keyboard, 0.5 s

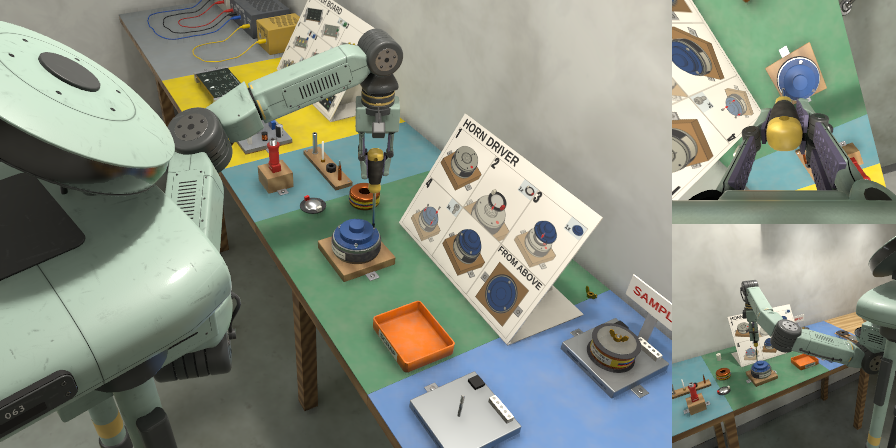R 82 695 1074, 1 100 0, -100 1 3, 31. Base. Camera 924, 0 62 79, 100 0 0

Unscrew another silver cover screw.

> d2 s2 q64 x31
